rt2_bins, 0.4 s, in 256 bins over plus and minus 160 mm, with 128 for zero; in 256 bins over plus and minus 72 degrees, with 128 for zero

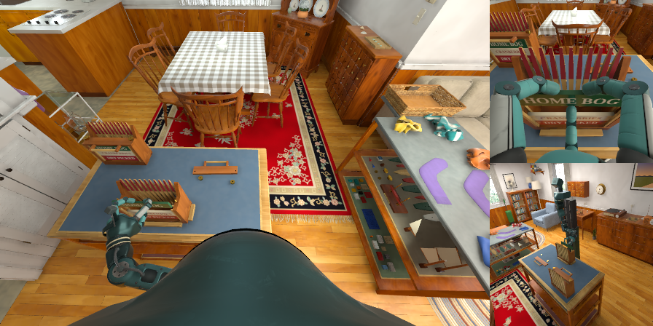R 366 397 1079, 94 -1 -35, -18 -86 -47, 44, tips 0 -28 135, 24 14 135, -31 18 141. Base. Camera 103 1 1693, 59 1 -81, 1 -100 0

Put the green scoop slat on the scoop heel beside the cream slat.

0 129 128 123 128 129 128 204 128 128 128 128 128 128 128 128 128 128 128 128
